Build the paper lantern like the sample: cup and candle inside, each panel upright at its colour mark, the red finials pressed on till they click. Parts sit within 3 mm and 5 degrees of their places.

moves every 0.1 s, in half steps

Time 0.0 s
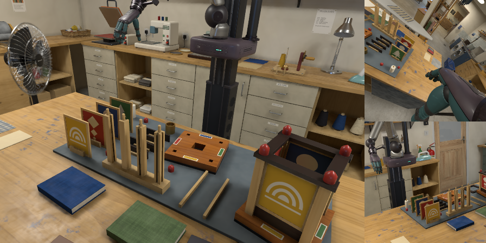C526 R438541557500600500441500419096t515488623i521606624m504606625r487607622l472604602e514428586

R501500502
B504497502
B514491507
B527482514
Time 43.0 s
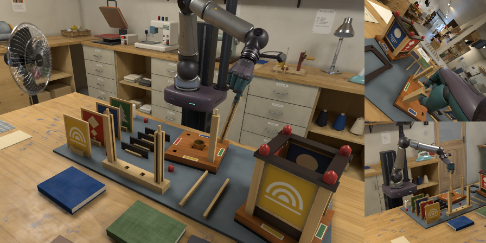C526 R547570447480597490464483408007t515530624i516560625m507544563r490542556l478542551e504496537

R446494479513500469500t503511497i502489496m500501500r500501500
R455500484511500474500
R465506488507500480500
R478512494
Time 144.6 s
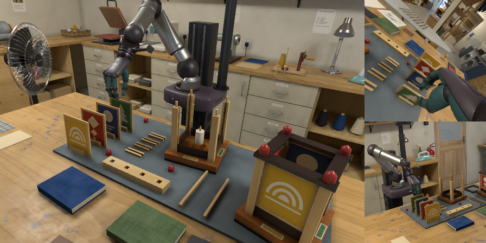C526 R441582475501600500451500413026t515527624i523567626m506567625r490540566l479539560e460505586

R501540502e497500488
Re500500494
hold
hold
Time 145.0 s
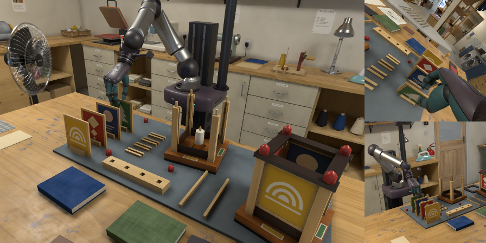C526 R441586475500600500451500413026t515527624i523567626m506567625r490540566l479539560e460505584

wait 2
Rt500505500i500494500m500495500
hold
Rt500505500i500493499m500495500
R501500502t500504500i500493499m500495500
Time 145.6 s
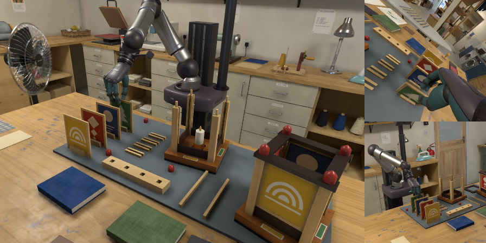C526 R441586475500600500451500413014t515532624i523560625m506562625r490540566l479539560e460505584

Rt500504500i500494500m500495500
Rt500504500i500496500m500495500
Rt500504500i500495500m500495500
Rt499504500i500495500m500495500
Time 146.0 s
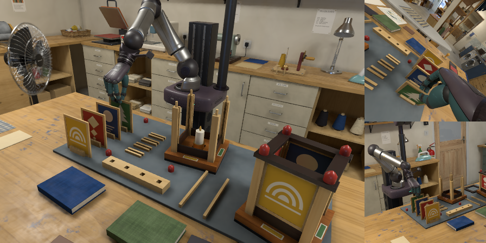C526 R441586475500600500451500413005t516536624i524555626m506556626r490540566l479539560e460505584

Ri500497500m500494500
Rt502519493i498491496m499492495r500500499l500500499
Rt505538479i495482490m498484489r500500497l501500497
Rt508549465i494476485m498478483
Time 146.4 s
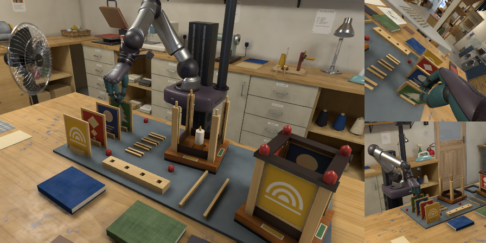C526 R441586475500600500451500413000t515539624i525553625m507553625r490540564l479539558e460505584

Rt508547467r500500497l501501497
Rt508547467i492474485m497476484r500500497l501500497
Rr500500497l500500498
Rr500500497l500500498
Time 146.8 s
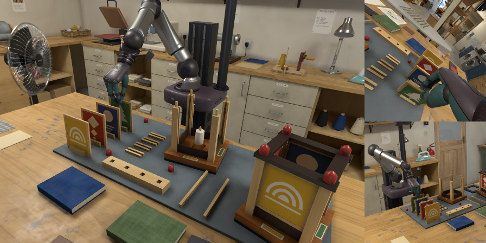C526 R441586475500600500451500413000t515540623i524553625m506553625r490540560l479539554e460505584

hold
Rr500501497l500501498
R502496504
R501486502
R501472502r499501499l500501499
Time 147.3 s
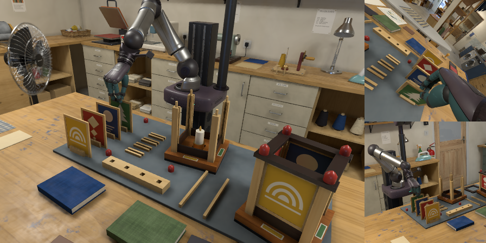C526 R441586475500600500451500413000t515540624i524553625m506553625r490541557l479540552e460505584

R503452501e503500514
R506434500501498502500e503500518
R521422494499490503500i493473485r500501499l500501499e497504519
R537416485497480503500
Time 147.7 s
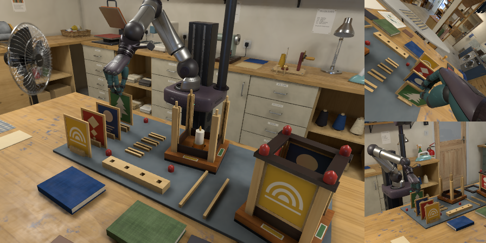C526 R442576474499600500452499412000t515540624i524553625m506553625r490542557l478541551e461505587

R557418476493468503500
R570422469491458504500
R579426466491454504500
R583428464490450502500
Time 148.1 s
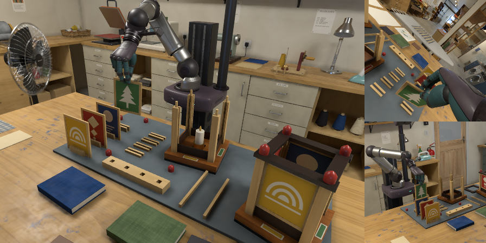C526 R452563470498600495471495404000t515540624i524553625m506553625r490542556l478542551e457508588

R584428463490450502500
R583428464487450501500e453534470
R583428464487452501500e454534461
R583428464487452501500
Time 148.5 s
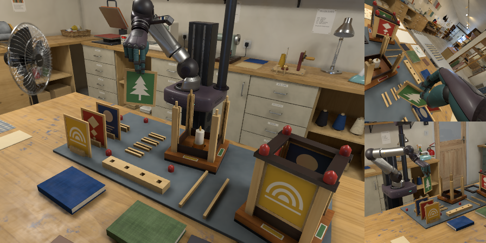C526 R466552463499599488499488401000t515540624i524553625m506553625r490542556l478542551e450513583

R583428464489452500500
R582428462488450498500
R582432462488450498500
R582436462488450496500
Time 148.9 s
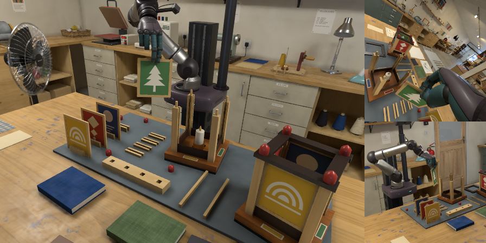C526 R479540456503598482527482405000t515540624i524553625m506553625r490542556l478542551e445517573

R584446463488450496500
R586460462490448496500e479540402
R587472460489446494500
R588484457489446494500
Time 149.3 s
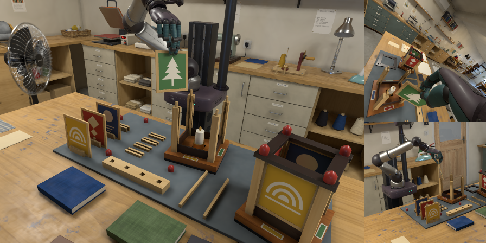C526 R494532449511597478553476418000t515540624i524553625m506553625r490542556l478542551e441523557

R588494457490446491500
R589500459490446491500
R588506457492446490500i493472484m498477485r500501500
R587508458492448490500e525558382
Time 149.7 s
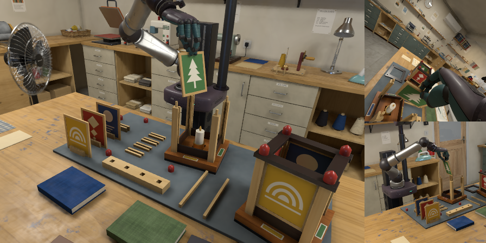C526 R508532442522595478574469440000t515540624i524553625m506553625r490542556l478542551e442531539

R579510461492452490500
R569510467493460492500
R551510477495470493500
R533508486496480495500
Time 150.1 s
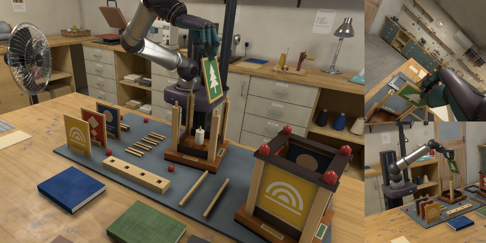C526 R521534436532593481584463461000t515540624i524553625m506553625r490543556l478542551e447538523

R517504495498488496500
R506500500
hold
hold
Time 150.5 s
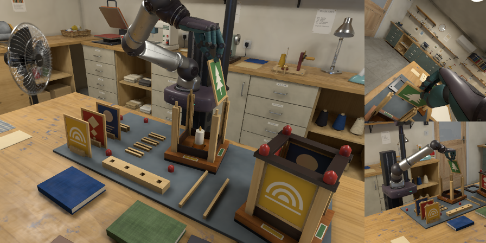C526 R523534434534592483586462465000t515540623i524553625m506553625r490543556l478542551e448540520

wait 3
R497498503500498496500
R497496503503496490500
hold
R496500502501498493500
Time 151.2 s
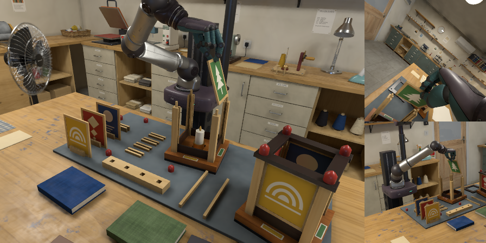C526 R523534435538591484585459466000t515540624i524553625m506553625r490543556l478542551e448542519

R499510503
R499520503
R500526500t509546468i493472483
R500526500
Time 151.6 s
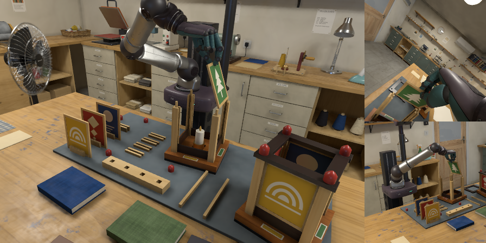C526 R523537434539591484584458467000t515540624i524553625m506553625r490543556l478542551e447543519

R499520503498498501500
R498512505496496502500
R497508508494492502500
R494506507494490502500
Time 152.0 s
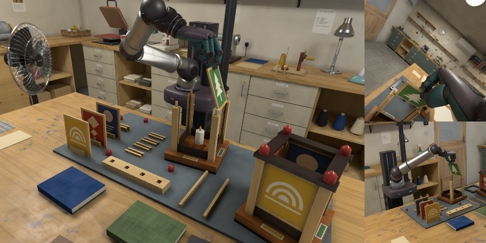C526 R522540435539591484586458470000t515540624i523553625m506553625r490543556l478542551e446545520

R497504508498492501500
R499502507
R500502504504502498500
R499502503506506498500
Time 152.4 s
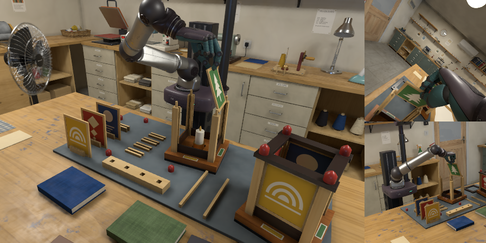C526 R522541435539591485586458471000t515540624i523553625m506553625r490543556l478542551e446546519

R496504500509510496500
R496502500510510498500e498500501
R510496492511508511500
R528490484514504524500
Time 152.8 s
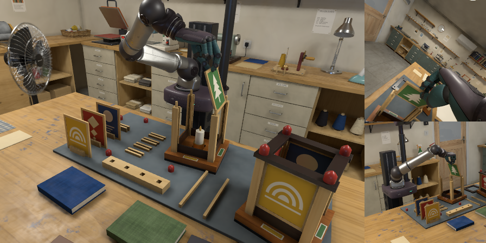C526 R522541434538591487585460465000t515540624i523553625m506553625r490543556l478542551e446545519

R546488479515500537500
R552490479517500541500
R553494481517500541500i493471482m498478486
R549498482514500540500
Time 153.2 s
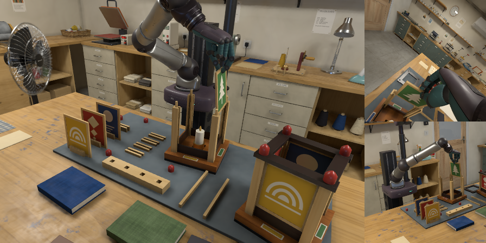C526 R530540430516599498591485462000t515540624i523553625m506553625r490543556l478542551e461534512

R537498489510500529500
hold
hold
hold
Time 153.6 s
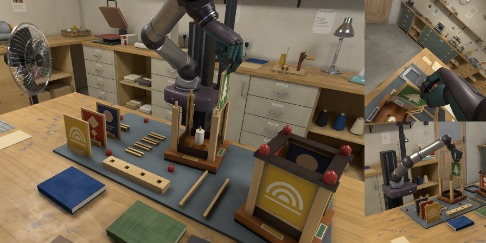C526 R533540429506600501592495462000t515540624i523553625m506553625r490543556l478542551e471530508

hold
hold
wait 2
R497516503
R497536503500502500500e477522501
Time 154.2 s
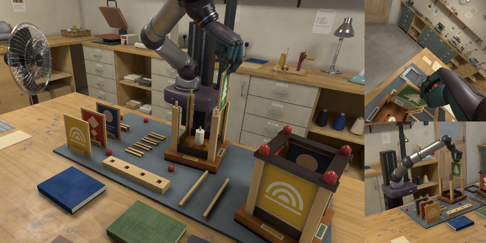C526 R533542429506600501592495461000t515540624i523553625m506553625r490543556l478542551e470530508

R497566503
R499586503
R500602504
R500606504
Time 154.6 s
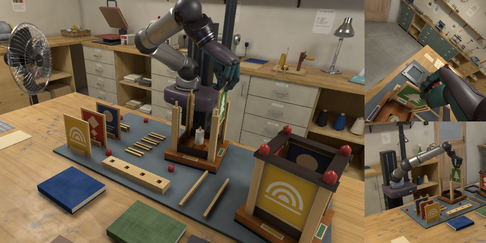C526 R533556429506600501592495461000t515540624i523553625m506553625r490543556l478542551e464535509

R498596505e460544503
R500580504
R500558504
R499542503
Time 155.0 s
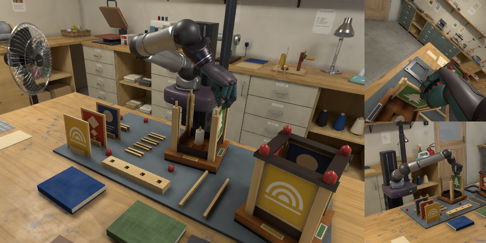C526 R533569429506600501592495461000t515540624i523553625m506553625r490543556l478542551e458541509

R499524503
hold
hold
hold
hold
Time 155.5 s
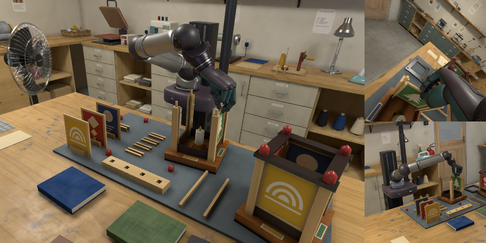C526 R533571429506600501592495461000t515540624i523553625m506553625r490543556l478542551e458542509

R499498503t505526488i496484493m499488494
Rt499500500i500499500m500499500
R499496503t500498500i501502500m500502500
Rt500497500i503504500m500504500
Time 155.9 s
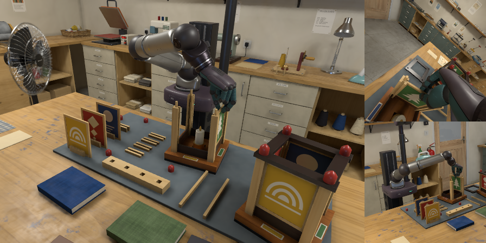C526 R533571429506600501592495461004t515536624i522555626m507555625r490543556l478542551e458542509

R500494504t500491499i502511499m500511499r500499502l500499501
R499492503t500487500i502514500m499513500r500500504l501497503
R495484504497502499500t500492500i501510500m499509500r500499504l500499504
R491474504497504499500i500504500r500499503l500499503
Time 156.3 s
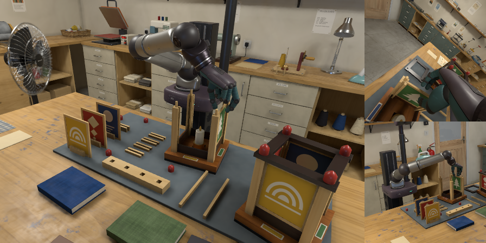C526 R533570429506600501592495461026t515526624i524567625m506567625r490542560l478540554e458542509

R473458507498512501500r500497504l501499505
R450446510500522500500i500499500r500498504
R415448515501536502500r500499504l501500504e463464558
R389454520501548502500e451462581
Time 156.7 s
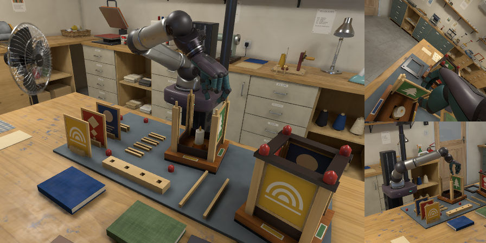C526 R526563430506600500587495451027t515526624i523567625m506568625r490540565l479539559e455537515

R368464522501558502500l500500501e446460596
R360470523501562502500e452456604
R356478522501564502500e461456605
R354486523501566502500e468458602
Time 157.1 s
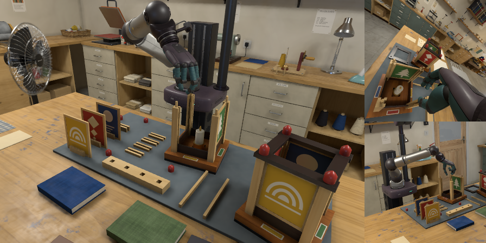C526 R504558433505600499566496425026t515526624i524567625m506568625r490540566l479539560e447530531

R354500523502566504500e475464597
R356512522502566504500
R356524522502564504500
R356530522501564502500
